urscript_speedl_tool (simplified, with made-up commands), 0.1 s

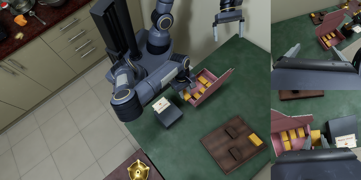R 123 805 333, 17 94 -30, -87 0 -50, 31. L 360 707 595, 4 64 -77, -100 0 -5, 110. Base. Camera 931, -16 89 42, 98 18 0

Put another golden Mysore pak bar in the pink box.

right: speedl(in_tool([-0.101, -0.248, 0.020, 0.12, 0.04, -0.20]), a=5)
right: rq_move(189)
left: speedl(in_tool([0.000, 0.000, 0.000, 0.00, 0.00, 0.00]), a=5)
left: rq_move(0)
set_base([0.000, 0.000, 0.00])
